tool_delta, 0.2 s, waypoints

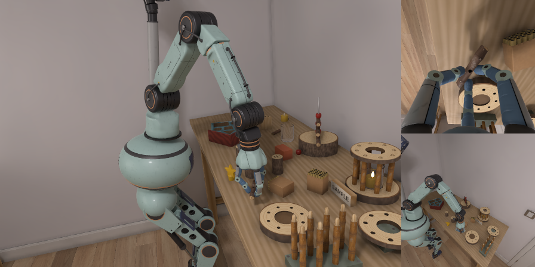R 107 524 822, 1 100 -1, 96 -1 -28, 23, tips 0 -15 147, 18 11 146, -18 11 147. Base. Camera 584, -4 35 93, 99 12 0

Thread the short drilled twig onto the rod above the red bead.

R533519468500500500486t500515492i496490496m505489496 B500500500
